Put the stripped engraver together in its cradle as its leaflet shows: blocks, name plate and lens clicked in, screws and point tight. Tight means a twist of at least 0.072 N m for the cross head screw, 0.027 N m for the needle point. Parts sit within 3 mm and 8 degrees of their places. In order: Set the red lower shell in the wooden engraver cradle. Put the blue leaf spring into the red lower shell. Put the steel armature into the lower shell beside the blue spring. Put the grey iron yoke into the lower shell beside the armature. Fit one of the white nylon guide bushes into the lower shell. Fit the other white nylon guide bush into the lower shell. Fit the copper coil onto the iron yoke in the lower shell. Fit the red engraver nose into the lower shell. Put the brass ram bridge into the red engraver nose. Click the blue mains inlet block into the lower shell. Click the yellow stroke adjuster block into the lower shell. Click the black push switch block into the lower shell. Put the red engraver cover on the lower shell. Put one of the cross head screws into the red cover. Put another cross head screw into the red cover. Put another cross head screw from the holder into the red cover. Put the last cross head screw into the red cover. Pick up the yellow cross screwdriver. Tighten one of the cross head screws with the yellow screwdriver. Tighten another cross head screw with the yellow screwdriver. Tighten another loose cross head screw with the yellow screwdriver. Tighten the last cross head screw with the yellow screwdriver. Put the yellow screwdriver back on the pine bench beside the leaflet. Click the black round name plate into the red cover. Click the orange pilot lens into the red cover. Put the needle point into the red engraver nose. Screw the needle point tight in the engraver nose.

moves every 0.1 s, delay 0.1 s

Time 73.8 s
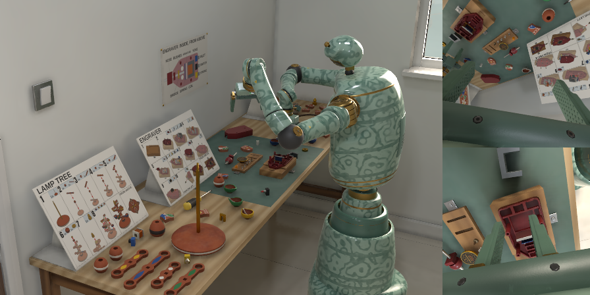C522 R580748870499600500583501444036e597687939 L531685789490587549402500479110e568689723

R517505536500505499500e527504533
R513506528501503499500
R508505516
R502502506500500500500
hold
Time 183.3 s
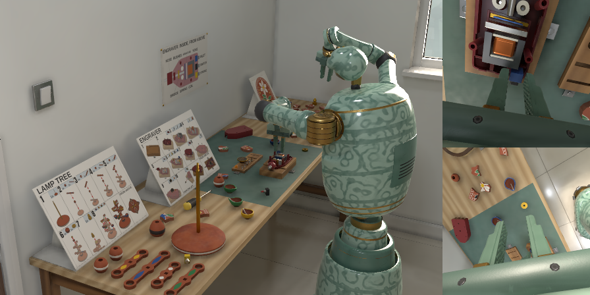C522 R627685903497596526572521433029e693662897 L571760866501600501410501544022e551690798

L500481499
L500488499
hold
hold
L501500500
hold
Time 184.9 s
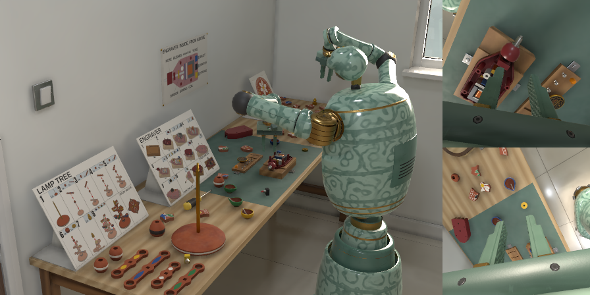C522 R627685903497596526572521433029e693662897 L555747828501600502400501500035e524671762

L478499447499477500500
L478499447499475500500
L478500447499474500500
L478500446498474500500
L477499446498473500500
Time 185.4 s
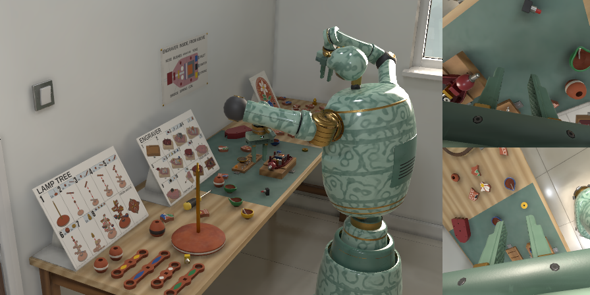C522 R627685903497596526572521433029e693662897 L543747800501600502410501456035e520669732

L477499447499472500500
L478499447499472500500e512515437
L478499447499472500500e518523437
L480500447498471500500e523527439
L482500445498470501500
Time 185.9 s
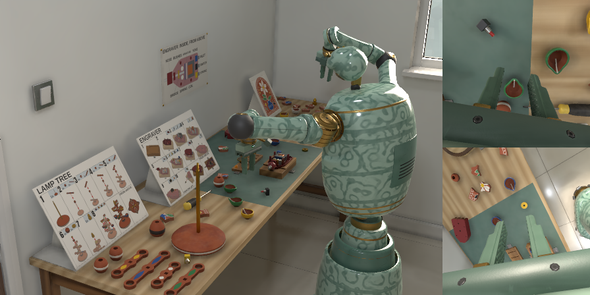C522 R627685903497596526572521433029e693662897 L532747774501600502439502421035e525675704

L486500444498470501500
L490499444499471500500
L495500443499471500500
L501500443499470501500
L505499443498470501500
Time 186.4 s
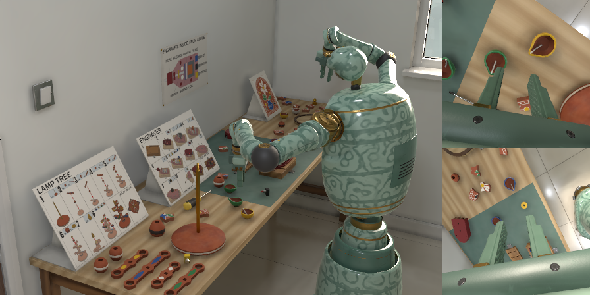C522 R627685903497596526572521433029e693662897 L525747745501600502490502401035e546692675

L507499443498471500500e555520473
L508500443498471500500e556517478
L508500443499471500500e555510483
L506500442499471500500e551505488
L503499442499472500500e544502492
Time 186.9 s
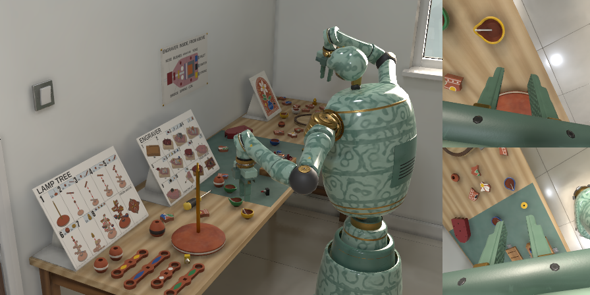C522 R627685903497596526572521433029e693662897 L529747714500600501543501410035e576702661

L497500442498473500500e534501495
L491500443498473500500e522500498
L486500444499474500500e512500499
L481499446499475500500e500500500
L477499447499476500500e492498500
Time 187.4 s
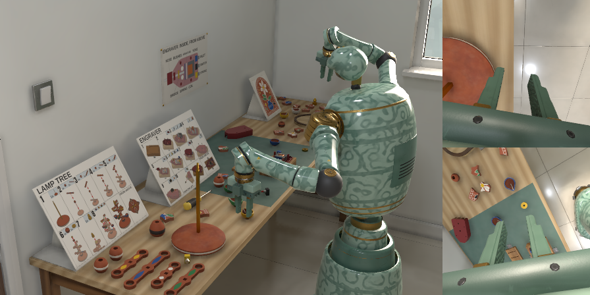C522 R627685903497596526572521433029e693662897 L525747681500600501584500446035e592703658

L475499448499477500500e486497500
L472499450498478501500e480498503
L467499453498479501500e471498504
L460500464499480501500e461496507
L452500481499482501500e452492511
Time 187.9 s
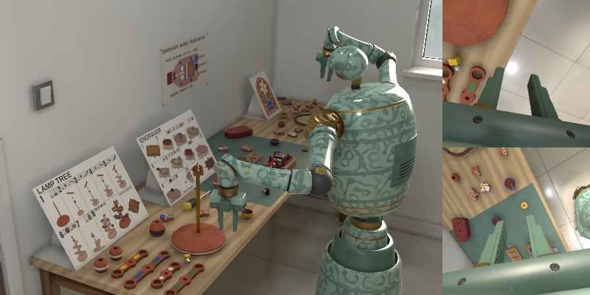C522 R627685903497596526571521433029e693662897 L512747657501600501598499480035e583702659

L448500495498484501500e449488515
L449502505498485501500e450487519
L455505509499488501500
L463506509499493502500
L476506505498496502500
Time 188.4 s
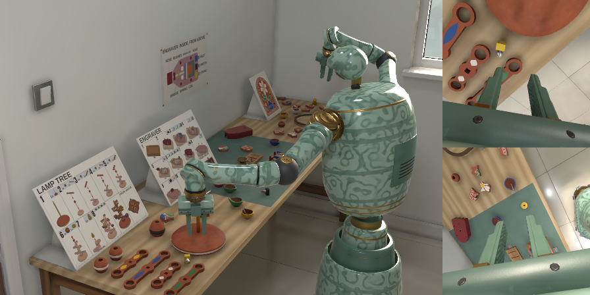C522 R627685903497596526571521433029e693662897 L485749655501600501599499511035e553694670

L489502502
L497500500
hold
hold
L499513501500502500490
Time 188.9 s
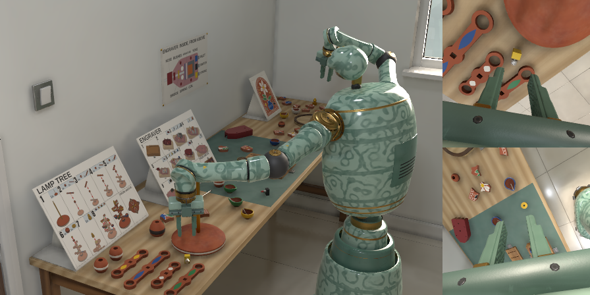C522 R627685903497596526571521433029e693662897 L480751656500600500599500513035e551693672

L499526501500504500500
L500530501500504500500e496506503
L500528501
L500523500501501501500
L500518500
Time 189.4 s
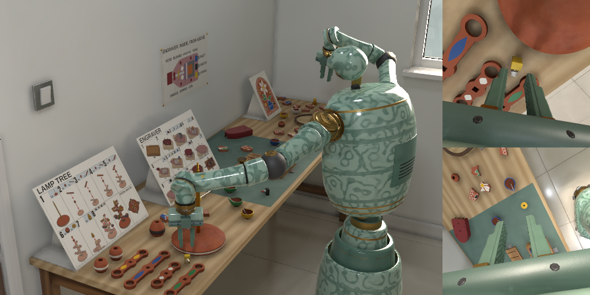C522 R627685903497596526572521433029e693662897 L480763657500600500600500508025e549695673

L500514500500501500500
L500512500
L500511500
L500510500
L501506499
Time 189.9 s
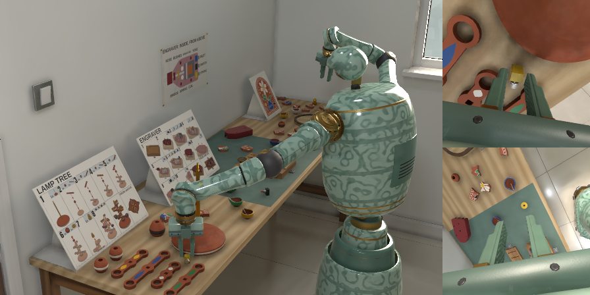C522 R627685903497596526572521433029e693662897 L480771657500600500600500507025e546694675

hold
hold
hold
L500502500
L501504499
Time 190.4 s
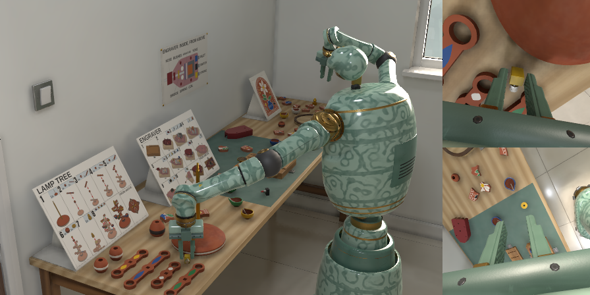C522 R627685903497596526572521433029e693662897 L480773657500600500600500507025e545694676

hold
hold
hold
L500500500500500500493
hold
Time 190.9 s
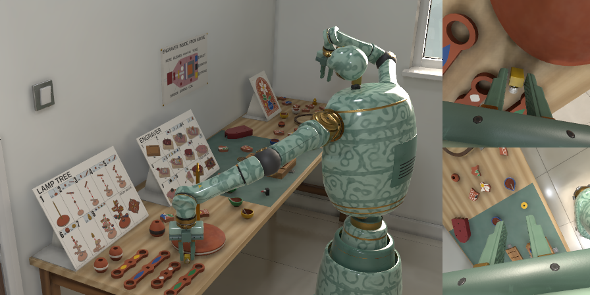C522 R627685903497596526572521433029e693662897 L480774657500600500600500507025e544693676

hold
L500499500500500500493
hold
L500500500500500500493
L501495500
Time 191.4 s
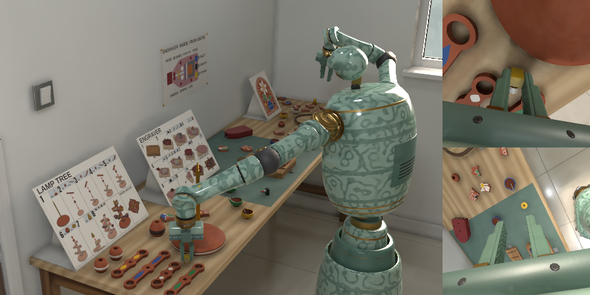C522 R627685903497596526572521433029e693662897 L480774657500600500600500507017e544693677

L501484500
L501472501501500500500
L502461500
L510456498500502500500
L523456495500507499500
